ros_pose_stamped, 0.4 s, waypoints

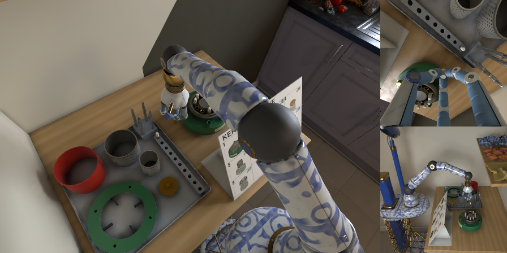R 625 4 1014, 0 1 -100, 99 15 0, 6, tips 0 -12 146, 10 5 146, -9 5 146. Base. Camera 264 264 1636, 39 -37 -84, -62 -78 5
pose: {position: {x: 0.6250, y: 0.0036, z: 1.0143}, orientation: {x: -0.651, y: -0.759, z: -0.004, w: 0.002}}
gripper: {position: 0.0064}
thumb: {thumb_x: 0.0000, thumb_y: -0.0120, thumb_z: 0.1456}
index: {index_x: 0.0101, index_y: 0.0054, index_z: 0.1456}
middle: {middle_x: -0.0088, middle_y: 0.0050, middle_z: 0.1457}
base: {forward: 0.0000, left: 0.0000, turn_left: 0.000}

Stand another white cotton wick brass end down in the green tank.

pose: {position: {x: 0.6189, y: -0.1139, z: 1.0194}, orientation: {x: -0.677, y: -0.736, z: -0.002, w: 0.004}}
gripper: {position: 0.0000}
thumb: {thumb_x: 0.0000, thumb_y: -0.0038, thumb_z: 0.1414}
index: {index_x: -0.0010, index_y: -0.0008, index_z: 0.1385}
middle: {middle_x: 0.0026, middle_y: -0.0019, middle_z: 0.1386}
base: {forward: -0.0001, left: 0.0000, turn_left: 0.001}
